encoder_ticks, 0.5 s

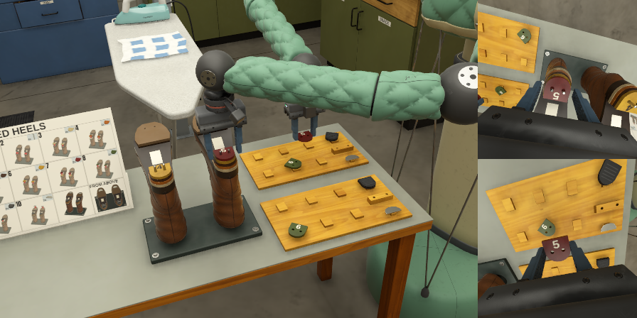R joints 54 55 -90 123 -125 77 2, 537 -219 137, 0 0 -100, -94 34 0, 46. L joints 64 5 -71 68 -120 94 127, 869 -149 261, 0 0 -100, 94 -35 -1, 60. Torso joints 885. Base. Camera 1377 656 886, -46 -68 -57, -80 60 -7
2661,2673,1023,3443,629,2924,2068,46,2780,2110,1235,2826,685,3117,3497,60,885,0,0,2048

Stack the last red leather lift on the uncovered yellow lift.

2787,2695,1095,3372,802,2990,1933,36,2787,2169,1243,2938,710,3157,3487,60,884,0,0,2048
